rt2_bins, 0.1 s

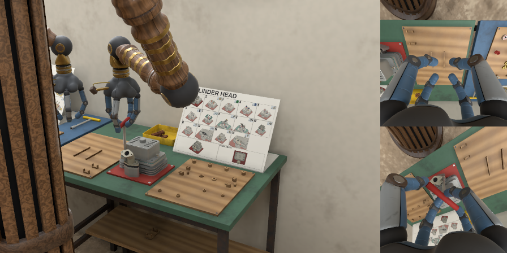R 398 254 212, 0 0 -100, 80 60 -1, 103, tips 0 -61 178, 15 0 178, 0 61 178, -13 0 178. L 308 525 189, 0 0 -100, -91 42 0, 46, tips 0 33 179, 33 0 179, 0 -33 179, -33 0 179. Base. Camera -441 -1088 807, 61 70 -36, 75 -66 0

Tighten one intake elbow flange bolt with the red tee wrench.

0 128 128 128 128 129 119 140 128 128 128 128 128 128 128 128 128 128 128 128 128 128 128 128 128 128 195 128 128 128 128 128 128 128 128 128 128 128 128 128 128 128
